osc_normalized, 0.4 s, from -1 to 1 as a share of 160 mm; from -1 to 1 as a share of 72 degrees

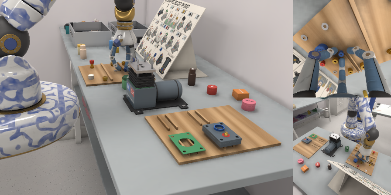R 437 309 29, 0 0 -100, -48 88 0, 29, tips 0 -22 147, 20 11 147, -20 11 146. Base. Camera 167 -825 406, 28 87 -40, 96 -29 3

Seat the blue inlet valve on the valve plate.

[-0.001, 0.001, -0.008, 0.000, 0.000, 0.000, 0.67, 0.000, 0.027, 0.001, -0.024, -0.017, -0.001, 0.020, -0.010, 0.006, 0.000, 0.000, 0.000]
